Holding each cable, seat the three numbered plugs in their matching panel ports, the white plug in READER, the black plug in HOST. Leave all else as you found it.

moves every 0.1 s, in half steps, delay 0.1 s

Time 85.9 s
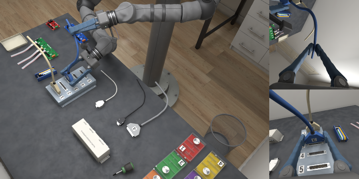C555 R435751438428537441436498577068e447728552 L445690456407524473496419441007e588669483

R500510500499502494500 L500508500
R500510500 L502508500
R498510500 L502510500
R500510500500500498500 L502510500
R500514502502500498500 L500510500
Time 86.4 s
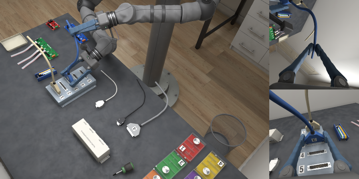C555 R435752438428538442437500578068e448729552 L445692456407524473496419441007e588670483

R502518502503500496500 L500508500
R504524503
R505528505503500494500 L500502500500500500500
R505534505505500495500
R505540507505500493500 L500502498
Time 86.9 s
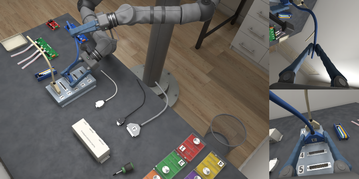C555 R435753438428538442437500578068e448729552 L445693457407524473496419441007e588671483

R505542505505500491500
R504538503
R502536502507498493500
R500534500509498495500
R502534502507498497500
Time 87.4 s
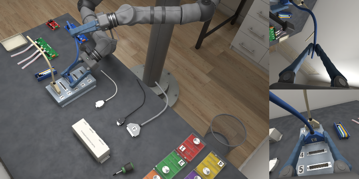C555 R435754438429541442437501578068e448729552 L445693457407524473497419441007e588672483

R504532503502498498500
hold
hold
hold
R502534502503498494500
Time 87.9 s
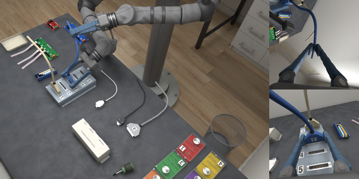C555 R435754438429540443437500578067e448729551 L445693457407524473497419441007e588672483

hold
R504536503
R505536505503498496500
R503536505
R504536503
R502536502505500495500
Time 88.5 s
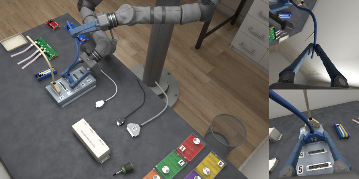C555 R435755438429540442437500578068e448729552 L445693457407524473497419441007e588672483

hold
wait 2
R502524502503500496500
R502516500502500498500
R502508500
R502502500500500500500
